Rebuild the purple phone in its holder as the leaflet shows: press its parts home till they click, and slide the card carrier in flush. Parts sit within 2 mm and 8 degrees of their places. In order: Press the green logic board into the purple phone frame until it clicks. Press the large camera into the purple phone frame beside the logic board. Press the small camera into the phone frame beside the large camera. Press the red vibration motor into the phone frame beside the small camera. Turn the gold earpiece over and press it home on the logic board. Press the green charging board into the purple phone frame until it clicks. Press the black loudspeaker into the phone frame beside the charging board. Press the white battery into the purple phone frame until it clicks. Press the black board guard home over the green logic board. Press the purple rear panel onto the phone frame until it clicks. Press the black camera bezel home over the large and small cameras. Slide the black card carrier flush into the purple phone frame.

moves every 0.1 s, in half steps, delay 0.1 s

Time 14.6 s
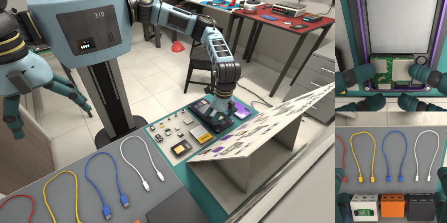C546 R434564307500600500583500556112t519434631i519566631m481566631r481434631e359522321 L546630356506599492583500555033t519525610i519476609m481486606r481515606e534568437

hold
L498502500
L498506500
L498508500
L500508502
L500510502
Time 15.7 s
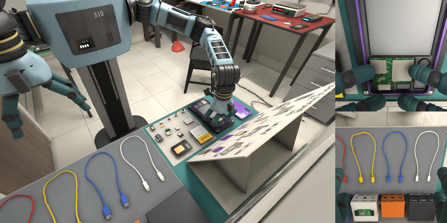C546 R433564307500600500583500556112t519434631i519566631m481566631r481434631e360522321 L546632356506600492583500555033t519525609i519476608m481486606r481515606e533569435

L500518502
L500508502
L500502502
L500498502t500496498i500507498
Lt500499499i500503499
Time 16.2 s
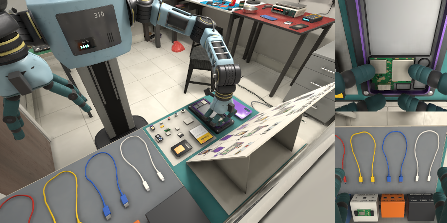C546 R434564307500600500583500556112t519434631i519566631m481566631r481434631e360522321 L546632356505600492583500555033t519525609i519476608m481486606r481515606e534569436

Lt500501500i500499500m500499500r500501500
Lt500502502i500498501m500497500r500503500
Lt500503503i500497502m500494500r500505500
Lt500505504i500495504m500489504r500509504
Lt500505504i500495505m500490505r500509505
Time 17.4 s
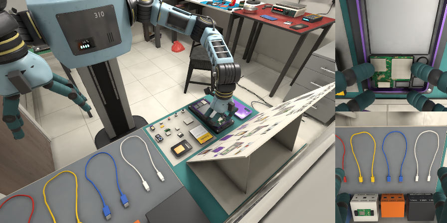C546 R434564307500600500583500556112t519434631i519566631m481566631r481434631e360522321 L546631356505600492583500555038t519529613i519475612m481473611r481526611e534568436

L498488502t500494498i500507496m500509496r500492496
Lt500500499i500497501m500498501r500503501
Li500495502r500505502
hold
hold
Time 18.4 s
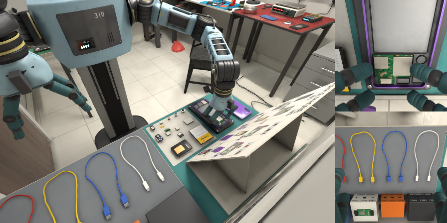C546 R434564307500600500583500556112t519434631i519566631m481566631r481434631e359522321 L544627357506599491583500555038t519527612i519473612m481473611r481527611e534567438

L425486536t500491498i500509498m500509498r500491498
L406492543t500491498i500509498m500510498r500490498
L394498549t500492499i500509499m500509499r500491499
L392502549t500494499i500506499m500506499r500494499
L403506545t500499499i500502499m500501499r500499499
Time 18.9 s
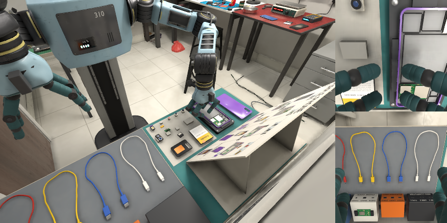C546 R434564307500600500583500556112t519434631i519566631m481566631r481434631e359522321 L525626365507599491583499555017t519516609i519483610m481484609r481516609e535566445

L418510539t500497499i500504498m500504498r500496498
L443516527t500499500i500501500m500501500r500499500
L465520516t500498499i500503499m500503499r500497499
L483514507t500497498i500505497m500505497r500495497
L493508505t500499500i500501500m500501500r500499500
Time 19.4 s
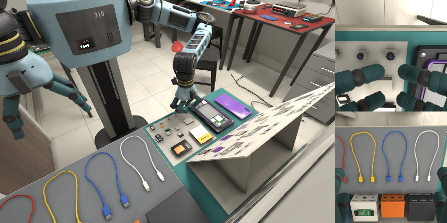C546 R434564307500600500583500556112t519434631i519566631m481566631r481434631e360522321 L514629370506599492583499555011t519514608i519487608m481487608r481513608e535568447

Lt500498500i500503499m500503499r500497499
Lt500501502i500498502m500498502r500502502
Lt500501501
hold
L500502500
L500510500
L500516502
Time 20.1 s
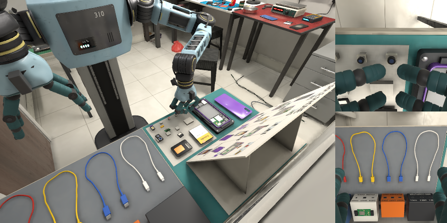C546 R434564307500600500583500556112t519434631i519566631m481566631r481434631e359522321 L514630370506599492583500555011t519514609i519487609m481487609r481513609e535569447

L500516502
L500514502
L500510502
L498508502
hold
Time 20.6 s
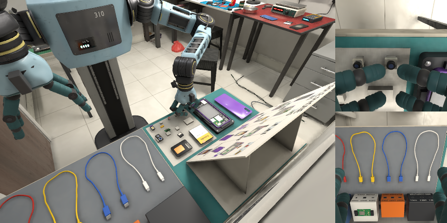C546 R434564307500600500583500556112t519434631i519566631m481566631r481434631e359522321 L514633370506599492583500555011t519514609i519486609m481487609r481513609e535569447

hold
hold
Lt500495500i500505500m500505500r500495500
hold
Lt500495500i500505500m500505500
Lt500495500i500505500m500505500r500495500
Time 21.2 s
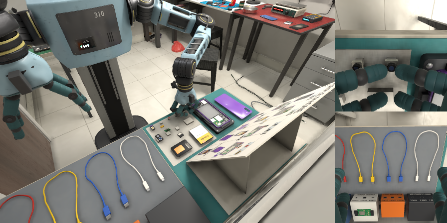C546 R434564307500600500583500556112t519434631i519566631m481566631r481434631e359522321 L514633370506599492583500555003t519510609i519490609m481490609r481510609e534570447

Lt500500499i500499500m500505500r500495500
Lt500499499i500502499m500501500r500499500
Lt500498497i500504496m500502497r500498497
Lt500496499i500505498m500503497r500497497
Lt500496498i500505497m500504497r500496497
Li500506497
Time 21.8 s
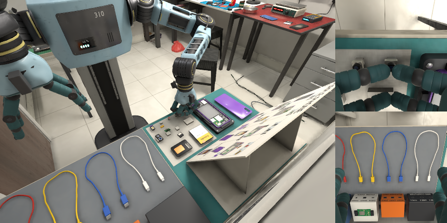C546 R434564307500600500583500556112t519434631i519566631m481566631r481434631e360522321 L514633371506600492583500555001t519508609i519491609m481494608r481506608e535570447

Lt500496497i500507496m500504497r500496497
Lt500495497i500508495m500505497r500495497
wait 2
L500494502
L502486500
L511476498
L521470493
L543470485
L565472476
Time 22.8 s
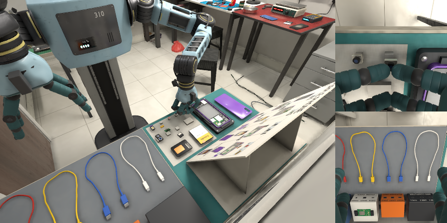C546 R434564307500600500583500556112t519434631i519566631m481566631r481434631e359522321 L516629370506599492583500555000t519508609i519491610m481494608r481506608e535568447

L588480470
L601484464
L610490462
L612494462
L608498463498502498500e498490461
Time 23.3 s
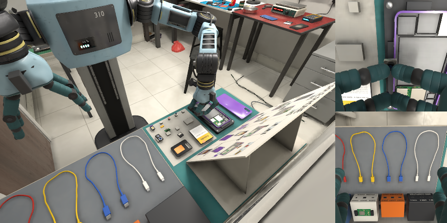C546 R434564307500600500583500556112t519434631i519566631m481566631r481434631e359522321 L536626363505600492583500555000t519508609i519491610m481494608r481506608e535566443

L601502464
L589506468
L571510475
L547514484
L528516491
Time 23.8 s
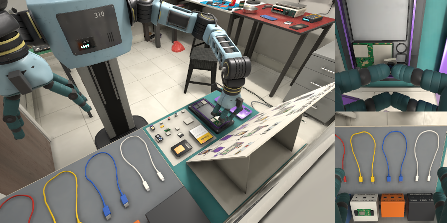C546 R434564307500600500583500556112t519434631i519566631m481566631r481434631e359522321 L555627356505600492584500554000t519508609i519491610m481494608r481506608e534566434

hold
L502506500
Li500509493m500505496r500495496
hold
hold
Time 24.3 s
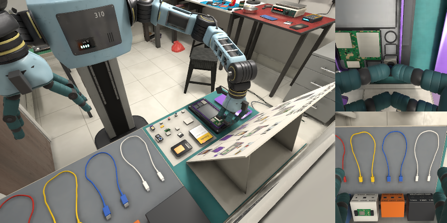C546 R434564307500600500583500556112t519434631i519566631m481566631r481434631e359522321 L557629355506599492584500554000t519508609i519491610m481494608r481506608e534566434

L498502500500510500500
L498504498500516500500
L498506498500516500500
L498508500
L498512502
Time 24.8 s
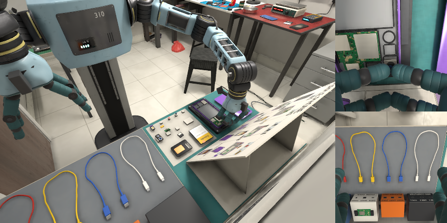C546 R434564307500600500583500556112t519434631i519566631m481566631r481434631e359522321 L557630355505599491588500548000t519508609i519491610m481494608r481506608e534566433

L498516502
L500522500
L500528500
Li500508495
hold
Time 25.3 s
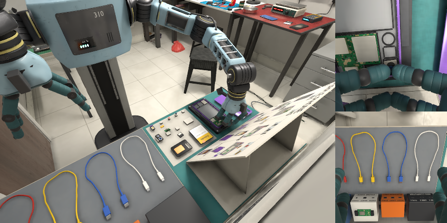C546 R433564307500600500583500556112t519434631i519566631m481566631r481434631e360522321 L557631355505599491588500547001t519508608i519491607m481494608r481506608e533567432

L500514500
L500504502
L500500502
L500496502t500496498i500506497m500504497r500496497
Lt500499499i500502499m500501499r500499499
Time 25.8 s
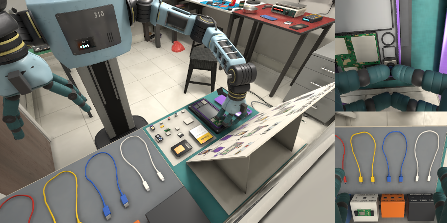C546 R434564307500600500583500556112t519434631i519566631m481566631r481434631e360522321 L557631355505600492588500547001t519508608i519491608m481494608r481506608e533567433

Lt500501499i500499499m500499500r500501500
Lt500502499i500498499m500498500r500502500
Lm500499500r500501500
Lt500501500i500500501m500497500r500503500
L498496502t500501501
L498494502i500500501
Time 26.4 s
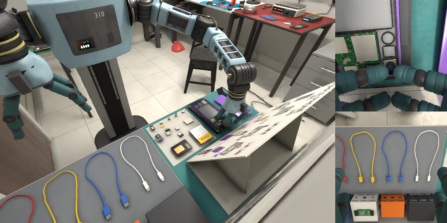C546 R434564307500600500583500556112t519434631i519566631m481566631r481434631e359522321 L557631355505599491588500547004t519510608i519490608m481491608r481509608e533567433

L498492502i500500501m500499501r500502501
L498488502t500501501m500499501r500501501
L498486502
L500488502
hold
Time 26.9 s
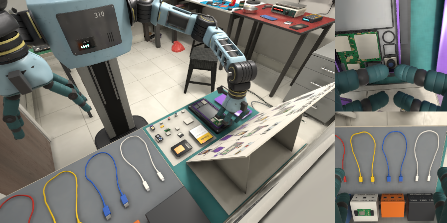C546 R434564307500600500583500556112t519434631i519566631m481566631r481434631e359522321 L557629355505599491588500548005t519511609i519490609m481490609r481511609e534566433

hold
hold
L492492501
L485486504
L466484508500498500500
L449484512500496500500t500503500i500497500m500497500r500503500
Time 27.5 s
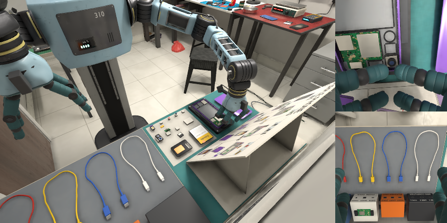C546 R434564307500600500583500556112t519434631i519566631m481566631r481434631e359522321 L556627355505599491588500548005t519511609i519490609m481489609r481511609e534566435

L426488516
L409490521500496502500
L392494524500494502500
L382496525
L378498526502494502500
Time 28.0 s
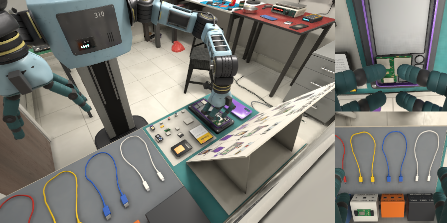C546 R434564307500600500583500556112t519434631i519566631m481566631r481434631e359522321 L539625358506599491586500551011t519514609i519487609m481487609r481513609e535566441

L378502526502494502500
L382504525
L390506524502496502500
L403510522502496502500
L420512519500496502500
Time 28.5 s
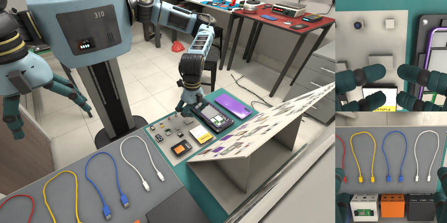C546 R434564307500600500583500556112t519434631i519566631m481566631r481434631e360522321 L515626363506599491584500554011t519514609i519487609m481487609r481514609e534569441

L445516513500496502500
L468518507
L485514504
hold
hold
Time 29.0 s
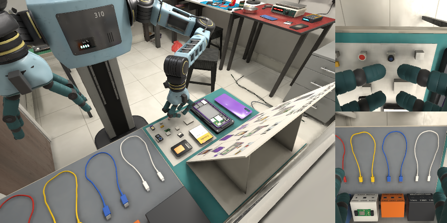C546 R434564307500600500583500556112t519434631i519566631m481566631r481434631e360522321 L506629365506599491583500556011t519514609i519487609m481487609r481514609e533571440

hold
L500506502
L500514502
L500518502
L500516502
L500512502
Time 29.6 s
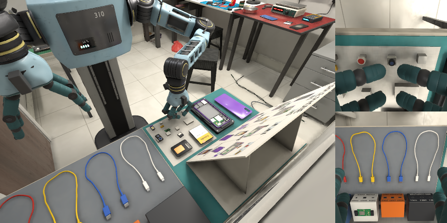C546 R434564307500600500583500556112t519434631i519566631m481566631r481434631e359522321 L506632365505599492583500555011t519514609i519487609m481487609r481514609e533572440

L500508502
hold
hold
hold
Lt500495500i500505500m500505500r500495500
hold
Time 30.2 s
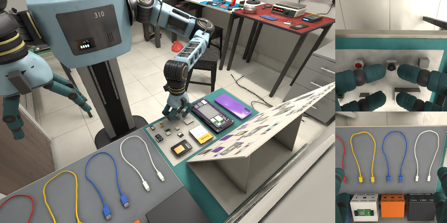C546 R434564307500600500583500556112t519434631i519566631m481566631r481434631e359522321 L506633365505599491583500556011t519514609i519487609m481487609r481513609e533572440

Lt500495500i500505500m500505500r500495500
Lt500495500i500505500m500505500r500495500
Lt500495500i500505500m500505500r500495500
Lt500499499i500502498m500502498r500498498
Lt500498497i500504496m500503496r500497496
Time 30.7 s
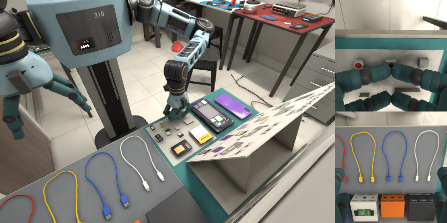C546 R434564307500600500583500556112t519434631i519566631m481566631r481434631e359522321 L506633365505599491583500556000t519507610i519492610m481493610r481507610e533572440

L500502500i500505495m500504496r500496496
Lt500496498i500507496m500506497r500494497
Lt500495498m500506497r500494497
Lt500495497m500506496
Li500508495r500494496
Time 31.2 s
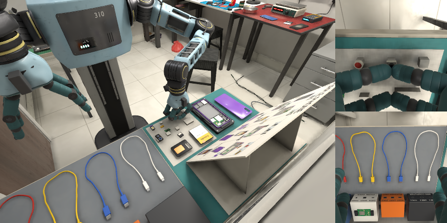C546 R434564307500600500583500556112t519434631i519566631m481566631r481434631e360522321 L506633365505599491583500556000t519507609i519493609m481494608r481506608e533572440

hold
hold
L500494502
L502486502
L512476500
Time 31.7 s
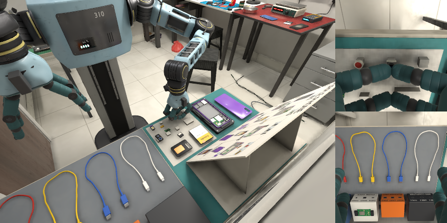C546 R434564307500600500583500556112t519434631i519566631m481566631r481434631e360522321 L506632365505599491583500556000t519507609i519493610m481494608r481506608e533572440

L527470496
L552470493
L575474490e509474508
L599478488
L614484485500500498500
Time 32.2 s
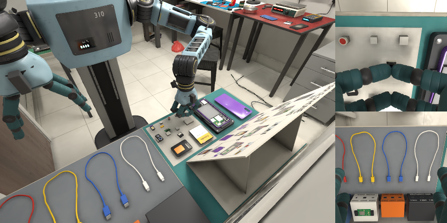C546 R434564307500600500583500556112t519434631i519566631m481566631r481434631e359522321 L518627363505600492583500555000t519507609i519493610m481494608r481506608e535568442

L622490484
L622494484
L620498486
L614502485
L599506488
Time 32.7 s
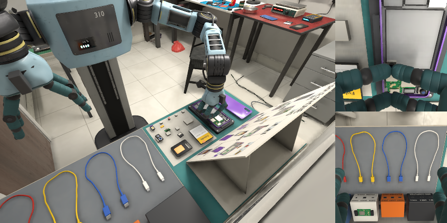C546 R434564307500600500583500556112t519434631i519566631m481566631r481434631e359522321 L543626360505600492583500555000t519507609i519493610m481494608r481506608e535566441

L581512491
L554516495
L533516495
L512512498
L504506501
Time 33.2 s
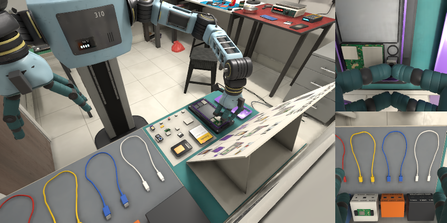C546 R434564307500600500583500556112t519434631i519566631m481566631r481434631e359522321 L555629358505600492583500556000t519507609i519493610m481494608r481506608e534566437

hold
hold
hold
Lt500495497i500509493
hold
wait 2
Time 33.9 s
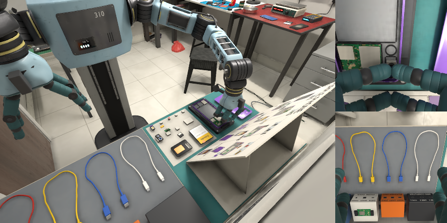C546 R434564307500600500583500556112t519434631i519566631m481566631r481434631e359522321 L556629358506599492583500556000t519507609i519493610m481494608r481506608e534566437

hold
L498502502
L498506502500498500500
L498508500
L498508500
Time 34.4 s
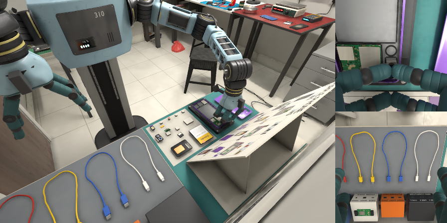C546 R434564307500600500583500556112t519434631i519566631m481566631r481434631e359522321 L555630358506599492583500556000t519507609i519493610m481494608r481506608e534567437

L500510500
L500514502
L500522500
L500526500
L500526500
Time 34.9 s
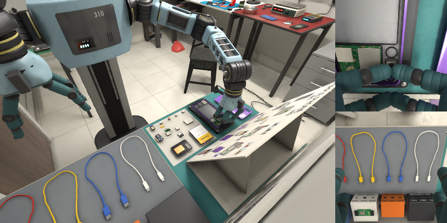C546 R433564307500600500583500556112t519434631i519566631m481566631r481434631e360522321 L555631358506599492583500556000t519508609i519493608m481494608r481506608e534567436

L500522500i500508496
L500514500
L500504502
L500500502
L500496502t500496498i500506497m500505497r500495497
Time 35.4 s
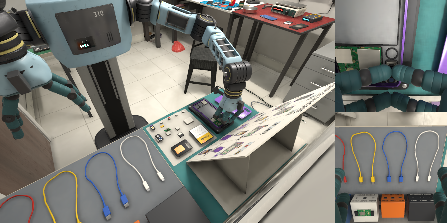C546 R434564307500600500583500556112t519434631i519566631m481566631r481434631e360522321 L555631358506600492583500556000t519508608i519493608m481494608r481506608e534567436

Lt500499499i500502499m500502499r500498499
Lt500501499i500499499m500499500r500501500
Lt500503499i500498499m500498500r500502500
hold
Lt500501500m500497499r500503499
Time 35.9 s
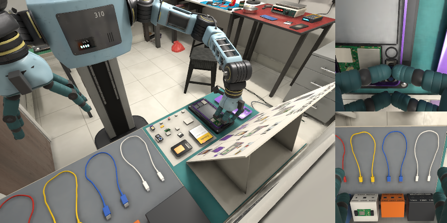C546 R434564307500600500583500556112t519434631i519566631m481566631r481434631e359522321 L556631358506599492583500556001t519509608i519491608m481493609r481507609e534567437

Lt500500501i500499501m500497500r500503500
L498494502t500500501i500499501
L498492502
L498488502
L498486502
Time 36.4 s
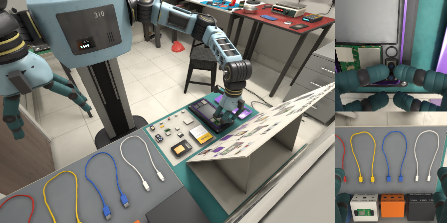C546 R434564307500600500583500556112t519434631i519566631m481566631r481434631e359522321 L555630358506599492583500556004t519510609i519490608m481490609r481510609e534567437

L500488502
hold
hold
hold
L492492501
L483486503502500502500
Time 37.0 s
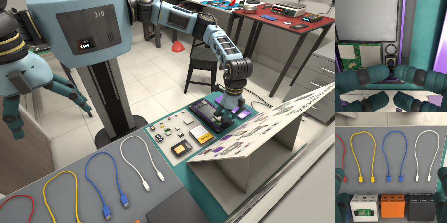C546 R434564307500600500583500556112t519434631i519566631m481566631r481434631e359522321 L555629358506599492583500556004t519510609i519490609m481490609r481510609e535566437

L466482507
L448484509504500503500t500504500i500496500m500497500r500503500
L425488512504500503500
L406490515506500503500
L391492518505500505500
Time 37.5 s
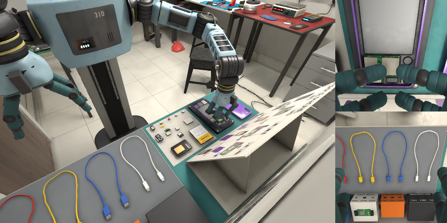C546 R434564307500600500583500556112t519434631i519566631m481566631r481434631e359522321 L544626360505600494583500556011t519514609i519487609m481487609r481513609e535566440

L381494520507500505500
L377498522
L375500521507502505500
L375502519507502505500e496508485
L377504520507502505500
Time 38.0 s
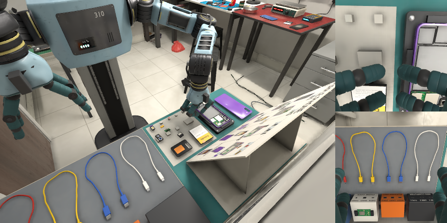C546 R434564307500600500583500556112t519434631i519566631m481566631r481434631e359522321 L518625364502600498583499556011t519514609i519486609m481487609r481513609e534568440

L381508520505500505500
L387510519505500505500
L404514518505500505500
L421518513505500505500
L448520509
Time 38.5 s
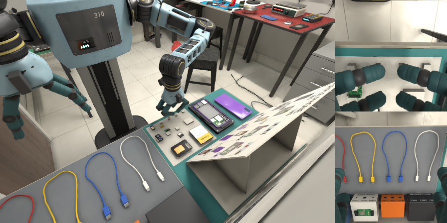C546 R434564307500600500583500556112t519434631i519566631m481566631r481434631e360522321 L496627368500600502583499556011t519514609i519486609m481487609r481513609e532571434

L471522505503500505500
L487516504
hold
hold
hold
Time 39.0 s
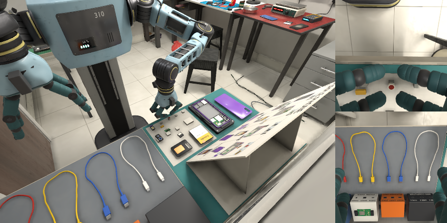C546 R434564307500600500583500556112t519434631i519566631m481566631r481434631e360522321 L492631368498600503583500556011t519514609i519486609m481487609r481513609e531573433

L500506502
L500514502
L500516502
L500516500
L500512500
L500510502
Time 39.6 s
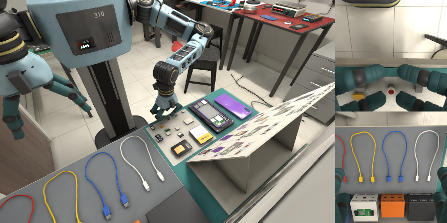C546 R434564307500600500583500556112t519434631i519566631m481566631r481434631e359522321 L493634368498600503583500556011t519514609i519486609m481487609r481513609e531574433

hold
hold
hold
Lt500495500i500505500m500505500r500495500
hold
Lm500505500
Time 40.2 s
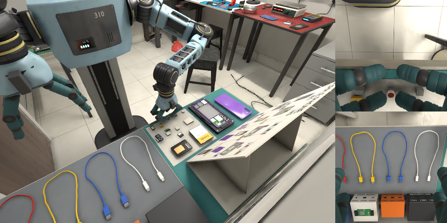C546 R434564307500600500583500556112t519434631i519566631m481566631r481434631e359522321 L493634368498600503583500556005t519510609i519489609m481490609r481510609e531575433

Lt500495500i500505500m500505500r500495500
Lt500495500i500505500m500501500r500497500
Lm500499500r500501500
Lt500500499i500501499m500502498r500498498
Lm500503498
Lt500499499i500502498m500505499r500496499
